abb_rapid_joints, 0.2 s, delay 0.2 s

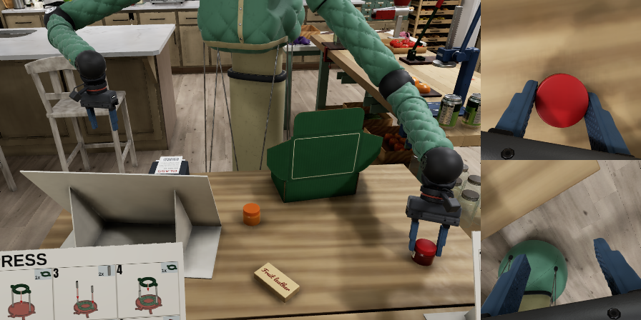R joints 54 55 -76 116 65 -84 50, 639 -257 959, 0 0 -100, 17 -99 0, 68. L joints 3 45 6 79 47 -67 -10, 696 761 817, 38 2 -93, 5 -100 0, 49. Torso joints 874. Base. Camera 1483 616 1449, -80 -35 -49, -40 92 -2
T_ROB_R: MoveAbsJ [54.3,55.5,-75.9,115.9,65.3,-84.1,49.6], vmax, fine, tool0;
T_ROB_R: g_MoveTo 67.8;
T_ROB_L: MoveAbsJ [3.2,44.8,6.2,79.1,47.5,-67.4,-9.7], vmax, fine, tool0;
T_ROB_L: g_MoveTo 48.7;
Set_torso [873.7];
Set_base [0.0,0.0,0.0];

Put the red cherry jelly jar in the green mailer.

T_ROB_R: MoveAbsJ [54.3,55.6,-75.9,116.1,65.3,-84.1,49.6], vmax, fine, tool0;
T_ROB_L: MoveAbsJ [-2.1,47.1,12.3,88.0,52.3,-74.0,-3.9], vmax, fine, tool0;
T_ROB_L: g_MoveTo 38.1;
Set_base [0.0,-0.1,0.0];
